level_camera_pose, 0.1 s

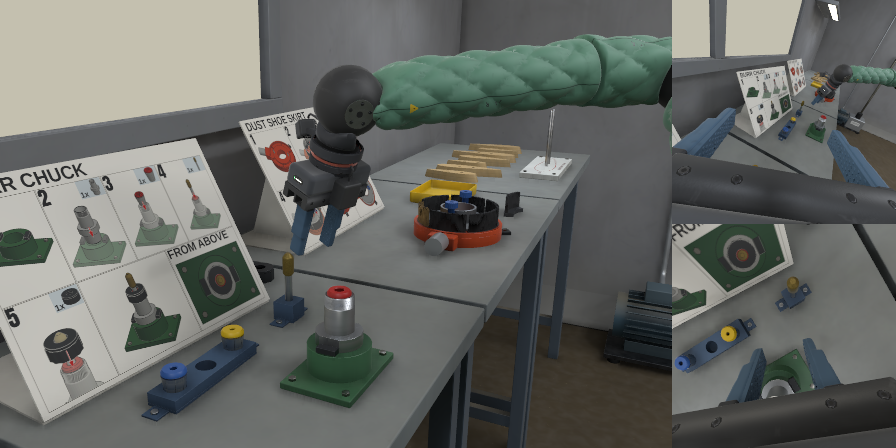R -31 273 839, -22 95 23, 71 0 70, 45. L -316 76 272, 10 14 99, 99 -3 -10, 110. Base. Camera 429, 0 28 96, 100 0 0
R492568460478595523571500570045 L421519318510514599599497490110 B500500500

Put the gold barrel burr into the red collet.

R488568470478594525574500568055
